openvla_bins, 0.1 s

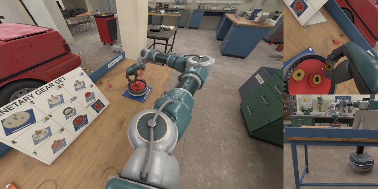R -74 -109 732, -1 70 72, -100 -6 4, 17, tips 15 28 125, 25 60 127, 6 61 125, -10 43 56, -22 42 51. Base. Head -78 46. Camera 1393, 0 -69 -72

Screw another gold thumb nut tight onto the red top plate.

128 130 130 128 128 128 6 128 128 128 128 128 128 128 128 128 128 128 128 128 128 128 128 128 128 128 128
